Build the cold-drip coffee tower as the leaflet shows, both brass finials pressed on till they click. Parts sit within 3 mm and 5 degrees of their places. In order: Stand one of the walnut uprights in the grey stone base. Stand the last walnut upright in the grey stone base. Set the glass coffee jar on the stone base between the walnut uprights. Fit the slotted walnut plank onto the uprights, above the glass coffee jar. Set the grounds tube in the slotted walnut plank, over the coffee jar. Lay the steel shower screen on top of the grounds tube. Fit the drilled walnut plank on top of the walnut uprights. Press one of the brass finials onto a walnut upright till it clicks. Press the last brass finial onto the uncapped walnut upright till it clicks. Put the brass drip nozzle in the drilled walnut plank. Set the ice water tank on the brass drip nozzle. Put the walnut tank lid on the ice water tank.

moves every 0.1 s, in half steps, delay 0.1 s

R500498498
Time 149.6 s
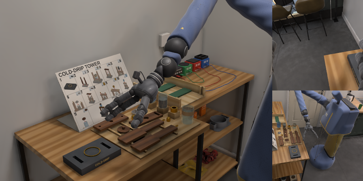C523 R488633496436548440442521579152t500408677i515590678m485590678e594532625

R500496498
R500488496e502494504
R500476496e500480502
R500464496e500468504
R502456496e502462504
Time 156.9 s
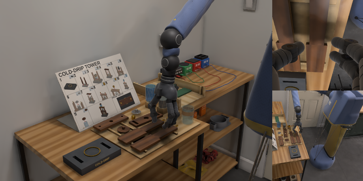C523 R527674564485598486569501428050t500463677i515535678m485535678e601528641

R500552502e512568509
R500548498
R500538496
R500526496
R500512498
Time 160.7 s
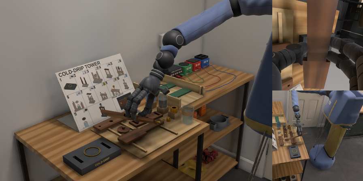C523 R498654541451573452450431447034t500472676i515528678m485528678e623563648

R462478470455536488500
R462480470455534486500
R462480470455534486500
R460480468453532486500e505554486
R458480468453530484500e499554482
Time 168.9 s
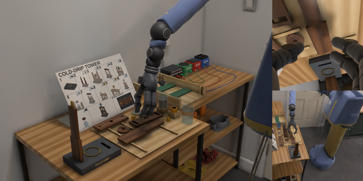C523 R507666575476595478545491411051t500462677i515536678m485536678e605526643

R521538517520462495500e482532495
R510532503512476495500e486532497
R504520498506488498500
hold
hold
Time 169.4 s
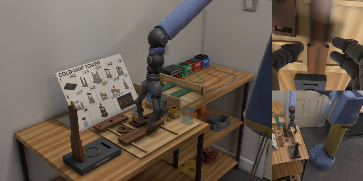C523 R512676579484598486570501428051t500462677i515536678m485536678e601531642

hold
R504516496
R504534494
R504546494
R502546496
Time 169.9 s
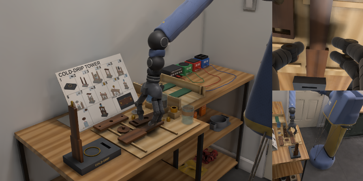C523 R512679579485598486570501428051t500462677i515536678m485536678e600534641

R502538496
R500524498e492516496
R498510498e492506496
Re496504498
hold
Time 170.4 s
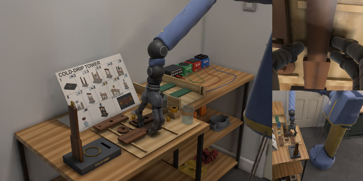C523 R512688579485598486570501428051t500462677i515536678m485536678e598540640

hold
Rt500504500i500496500m500496500
Rt500505500m500495500
Rt500505500i500496500m500495500
Rt500505500i500496500m500495500
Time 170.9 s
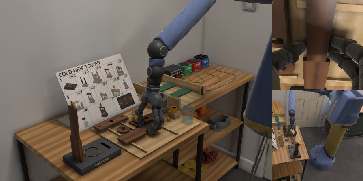C523 R512688579485598486570501428044t500466677i515533678m485533678e598540640

Rt500505500i500496500m500495500
Rt500505500i500496500m500495500
Rt500499500i500496501m500499500
Rt500499500i500500501
Rt500511497i500494499m500492498
Rt500521493i500488496m500485495
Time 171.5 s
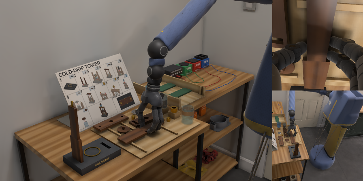C523 R512688579485598486570501428039t500469677i515530678m485529678e598540640

R500496498t500527489i500481493m500479493
R500482498500502500500t500525490i500481494
R500466498498508500500i500481494m500479493
R498454494490522503500
R497452490482536505500
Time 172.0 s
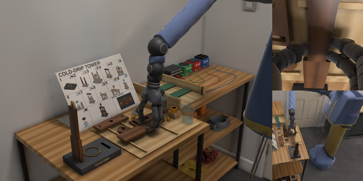C523 R512684579484598485566500425034t500472676i515529678m485528678e599538641

R495456488478546505500
R491458484474552503500
R489460481472552501500e559526521
R489464479470550502500e553524517
R487466479468550500500
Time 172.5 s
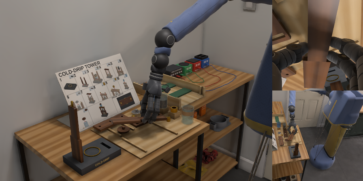C523 R510673575472593474528482406034t500472676i515529678m485528678e614542647

R489468479468550498500
R487468481468548498500
R487472479466546498500
R487474479464544496500e546538508
R487474479462546494500
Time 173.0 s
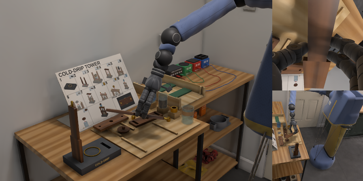C523 R506665570461584462485453413034t500472676i515529678m485528678e627550651

R487474477462544494500
R489478477462542492500
R487476479459540490500
R485476479457540490500e534542498
R485476475457538490500e534540498
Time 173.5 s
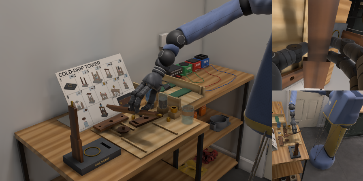C523 R502659564451572451451431447034t500472676i515529678m485528678e637561652

R485478475457536488500
R485480477455534486500
R483478477453534486500
R485478475453532486500
R485478475453530484500e520544491
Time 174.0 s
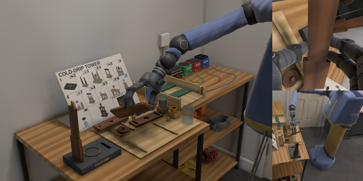C523 R498653558442557443431428498034t500472676i515529678m485528678e644572650

R483480475453528482500e515544489
R481480473451528482500e513546487
R480480471451526482500
R478480471451524482500
R476480471449522481500
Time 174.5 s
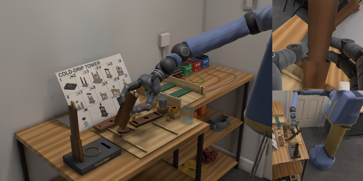C523 R492647551435541436425450544034t500472676i515529678m485528678e647584647

R474480469449518481500
R470482469449516481500e495554476
R470486471453514482500e493550476
R473492479463512486500e493544478
R479500487473508489500e493534484
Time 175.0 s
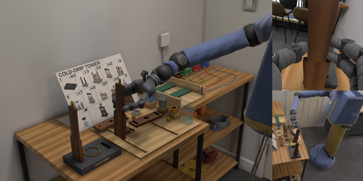C523 R485643544431524432428491569034t500472676i515529678m485528678e646598642

R490500495486504495500e497520490
hold
R500498496
hold
hold
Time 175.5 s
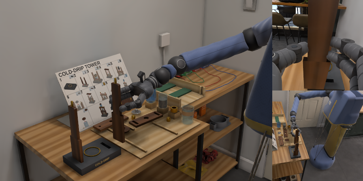C523 R483643543430520431430500571034t500472676i515529678m485528678e645602639

hold
R482502497
R462506498502502500500
R444510497
R440512499502504502500
R454516496e459508488
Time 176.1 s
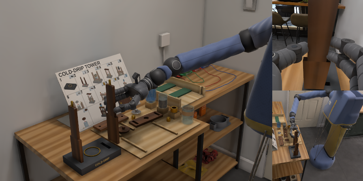C523 R475645544430521432430499572034t500472676i515529678m485528678e639604637

R474518497502502500500e476504493
R488510499
hold
hold
hold
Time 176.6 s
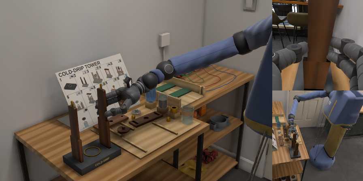C523 R468648544429521433431498573034t500472676i515529678m485528678e632606635

R502500498
R502502498
R502504498
R502506498
R500516498
R500524496t500523491i500480493
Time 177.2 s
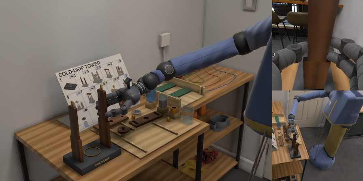C523 R469650544429521433431498573034t500472676i515529678m485528678e633606635

R500526496
R500520498
R500512498
hold
hold
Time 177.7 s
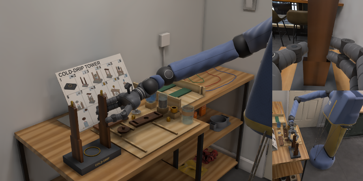C523 R468655544429521433431498573034t500472676i515529677m485528678e633609633

hold
R500500498t500512496i500490497m500489497
Rt500501500i500499500m500499500
R502498498t500499500i500501500m500501500
Rt500498500i500503500m500503500
Rt500497500i500504500m500504500
Rt500492500i500508500m500508500
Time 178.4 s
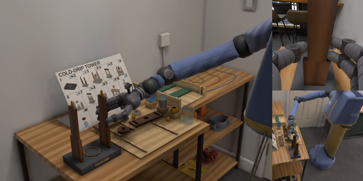C523 R469655544429521433431498573039t500469676i515531678m485531678e633609633

Rt500484500i500515500m500514500
R502498500i500511500
R510496507i500507500
R523494517502500500500
R533490524506500500500e529474521
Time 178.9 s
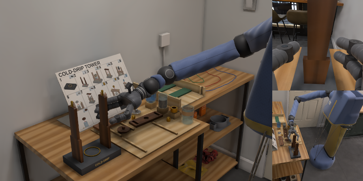C523 R470655545428521433432498573069t500453676i515545678m485545678e634609634

R542490530512498499500
R554488539522496499500
R570488544530496498500
R576486546536494498500e556424541
R576490544536492496500e550422537
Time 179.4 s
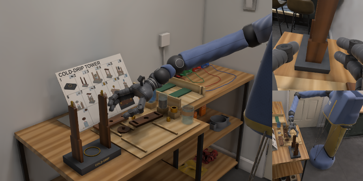C523 R485653556430533437430485570070t500453676i515545678m485545678e646598641

R572490542538492494500e548424532
R572492538538490494500e543430526
R570492536538488494500e539434522
R568494537536488494500e535434520
R566494535536486492500
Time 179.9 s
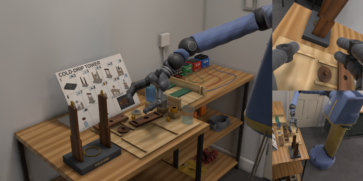C523 R504652568436555447425466556070t500453676i515545678m485545678e658580649

R568494535536484492500
R566496533536484490500
R566498533536484490500
R564498531534484490500
R566498533533482488500e514450507
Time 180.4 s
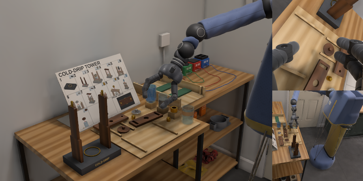C523 R522652578445574460416456533070t500453676i515545678m485545678e666565653

R566500533533480486500e508450508
R566502533531480486500e510456505
R568504533531480486500
R570506534531480484500
R574512534531480484500
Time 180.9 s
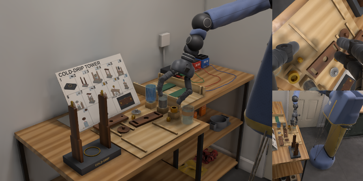C523 R541654588459588475409459505070t500453676i515545678m485545678e671554654

R574518536529478484500e508476500
R574528534527478483500e508482502
R570536532525480483500e504494500
R547542522519486485500e492502502
R522538509511490489500
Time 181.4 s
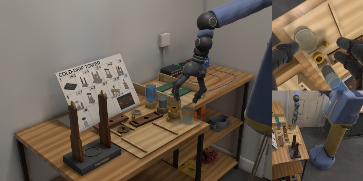C523 R560662598474596492406473480070t500453676i515545678m485545678e674549654

R508524502
hold
R500498496502500500500
hold
hold
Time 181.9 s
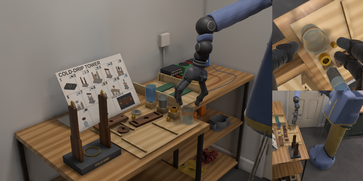C523 R562666600477597494406477476070t500453676i515545678m485545678e672550654

R500512496
R500528494502500498500
R500538494
R500540496
R502532498
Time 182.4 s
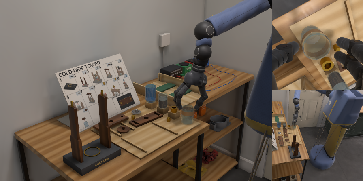C523 R562673599478597495406478476070t500453676i515545678m485545678e669554654

R502522496
R500510496
hold
hold
R500496498
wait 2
Rt500505500i500495500m500495500
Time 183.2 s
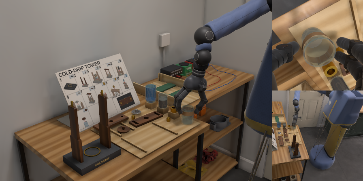C523 R562677599478597495406478476070t500453676i515545678m485545678e669557654

hold
Rt500505500i500495500m500495500
Rt500505500i500495500m500495500
Rt500505500i500495500m500495500
Rt500505500i500495500m500495500
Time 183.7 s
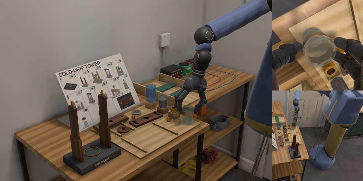C523 R562677599478597495406478476057t500459677i515539678m485539678e669557654

Rt500501500i500499500m500499500
Rt500506499i500496499m500495499
Rt500512497i500491498m500491498
Rt500517496i500488497m500487497
R500488498i500488498
R500470496t500516496i500487498
R496452494500502500500e504472504
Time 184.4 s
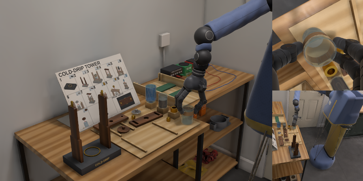C523 R562677599478597495406478476053t500462676i515537678m485536678e669557654

R491436490e496462504
R481422485500504500500
R465412474500508500500
R450412465500510498500
R438414457500510498500e418452502
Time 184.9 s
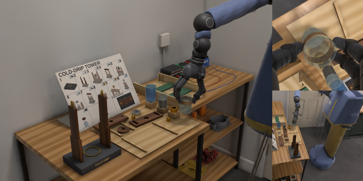C523 R558660596477597496405477479053t500461676i515537678m485536678e665548655

R430418454500510498500
R427424452500510500500
R425428448500510500500
R425432448500510500500e405458485
R421434446500510500500e401458479
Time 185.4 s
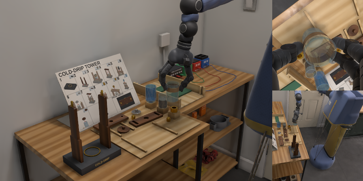C523 R540639584478597498403478489053t500461676i515537678m485536678e640536654

R419438444500512500500e398462473
R417442444500512500500e402436467
R417444444500512500500e404398455
R415444442502512502500e405394447
R415446442502512502500e409428447
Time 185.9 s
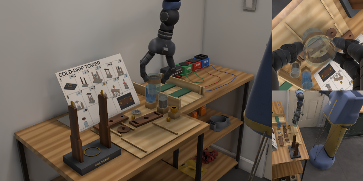C523 R518624571478598500402478499053t500461676i515537678m485536678e611518644

R417452442500512500500e415462450
R415454442498512500500e419476450
R413458440500512502500e419454438
R411460441500510502500e420438426
R411462439500510502500e422454426
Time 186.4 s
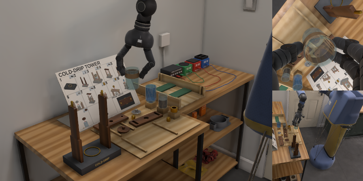C523 R495612555478598503403478510053t500461676i515537678m485536678e586502628

R409468437500510502500e422480430
R409474439500510502500e422496430
R407482439500510502500e422502426
R409500441500510502500e424510426
R411518439500510502500
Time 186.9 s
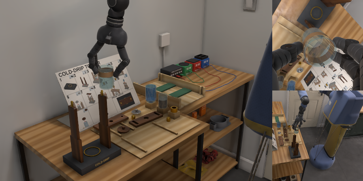C523 R471604540479598505404478520053t500461676i515537678m485536678e565495607

R429546450502508502500
R456578468502506502500
R481600487e467570488
R498606496e480586507
R504604500
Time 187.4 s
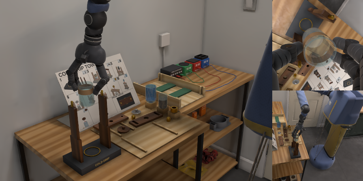C523 R455620529480598507406479526053t500461676i515537678m485536678e549506593

R506606500
R504610500
R502612498e490578501
R502608498e488572493
R502594498e492566494
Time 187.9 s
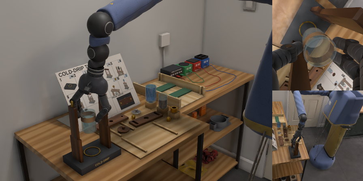C523 R455649529479598507406478526053t500461676i515537678m485536678e545527594

R504578498e492560494
R504556498e496542498
R502538500e498528498
R502516498
R502500498
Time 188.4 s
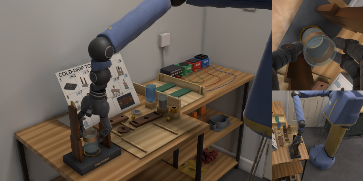C523 R455669529479597507406478526053t500461676i515537678m485536678e543540592

hold
hold
hold
R502500502
R504504504
R504508502
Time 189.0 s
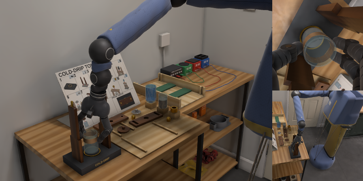C523 R455669530479597507406478526053t500461676i515537678m485536678e544540593

R502510498
R500508498
R500506498
hold
hold
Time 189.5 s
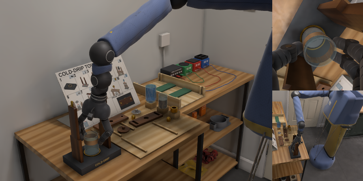C523 R455672530479597507406478526053t500462676i515537678m485536678e544542593

Rt500512497i500490498m500491498
R500498498t500504499i500497499m500497499
Rt500499500i500501500m500501500
Rt500498500i500502500m500502500
Rt500497500i500503500m500503500
Rt500496500i500504500m500504500
Rt500495500i500505500m500506500
R502496496
R502482498m500503500
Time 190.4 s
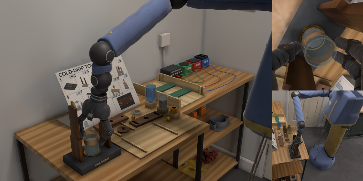C523 R455672530479597507406478526063t500456676i515542678m485542678e544542593

R500464498
R500454498e500474502
R500450498e500468500
R500444498e502466502
R500438496e504468504
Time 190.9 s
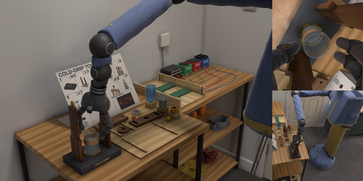C523 R455663530478597507406477526068t500454676i515544678m485544678e544536594

R500416498e504452502
R500400498e508440504
R500392496e512436505
R500388498e512438503
R502390504500502498500e514438503
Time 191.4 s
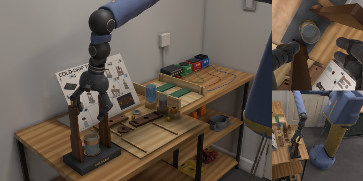C523 R455641530478597507406477526068t500454676i515544678m485544678e547521595

R511398511498504498500e520438509
R532432538498508496500e538462536
R554468569498512496500e553488561
R567496587496514496500e564506575
R569512587496514494500e564514573
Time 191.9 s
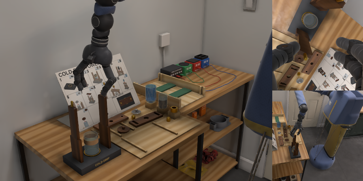C523 R462620538480598507407479531068t500454676i515544678m485544678e556509603

R566522585496516494500e564520569
R562526579496516494500e561522563
R564532579496516492500e563528561
R564536579496516492500e563530557
R564538579496518494500e563530553
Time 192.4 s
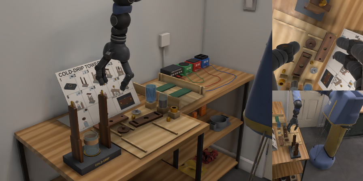C523 R479626562485599505412485545068t500454676i515544678m485544678e573513622

R562538579498518494500e561532549
R560544577498518494500e560532545
R560550575498518492500e560536543
R558550573498518492500e558536539
R558554573498518494500e556538535
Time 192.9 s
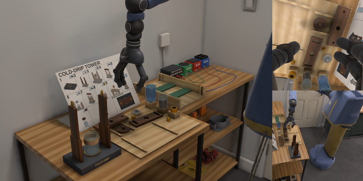C523 R495638583491600503420491559068t500454676i515544678m485544678e591520635

R556560569498518494500e556540533
R553564565498516494500e552544529
R551572561498516494500e541548522
R545578558500516494500e537548520
R538584546500514496500e527556513
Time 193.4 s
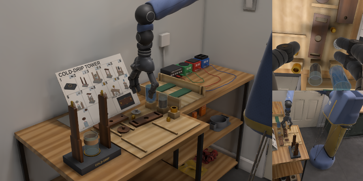C523 R510655602497600501430497571068t500454676i515544678m485545678e604531643

R530584535500512496500e514554507
R517568519500508498500
R506546508500504498500
R504526498
hold
